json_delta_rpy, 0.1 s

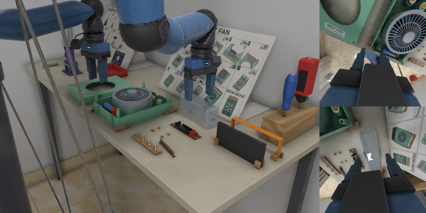R 458 -272 94, 0 0 -100, 78 -62 0, 74. L 410 73 123, 0 0 -100, -28 -96 0, 44. Base. Camera -393 -468 451, 84 33 -42, 36 -93 0

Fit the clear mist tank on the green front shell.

{"right": {"position": {"x": 0.2, "y": -0.8, "z": -10.1}}}
